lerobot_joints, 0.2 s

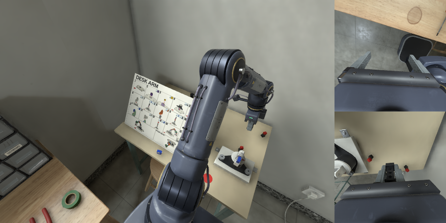R joints 77 24 -34 84 9 52 -107, -72 -672 110, -21 -1 -98, -2 -100 1, 23. L joints -28 -35 -51 112 -45 85 -7, 190 470 235, 0 0 -100, 17 -99 0, 110. Torso joints 423. Base. Camera 14 -66 715, 38 -56 -74, -83 -56 0
{"right_j1.pos": 77.1, "right_j2.pos": 24.2, "right_j3.pos": -34.5, "right_j4.pos": 84.4, "right_j5.pos": 9.4, "right_j6.pos": 52.4, "right_j7.pos": -107.3, "right_grip.pos": 21, "left_j1.pos": -28.4, "left_j2.pos": -34.5, "left_j3.pos": -50.6, "left_j4.pos": 112.5, "left_j5.pos": -45.0, "left_j6.pos": 85.2, "left_j7.pos": -6.9, "left_grip.pos": 100, "t1.pos": 422.5, "forward.pos": 0.0, "left.pos": 0.0, "turn_left.pos": 0.0}

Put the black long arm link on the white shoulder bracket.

{"right_j1.pos": 73.4, "right_j2.pos": 22.3, "right_j3.pos": -39.9, "right_j4.pos": 85.9, "right_j5.pos": 9.5, "right_j6.pos": 58.2, "right_j7.pos": -88.8, "right_grip.pos": 0, "left_j1.pos": -28.4, "left_j2.pos": -34.5, "left_j3.pos": -50.6, "left_j4.pos": 112.5, "left_j5.pos": -45.0, "left_j6.pos": 85.2, "left_j7.pos": -6.9, "left_grip.pos": 100, "t1.pos": 422.5, "forward.pos": 0.1, "left.pos": 0.0, "turn_left.pos": 0.0}
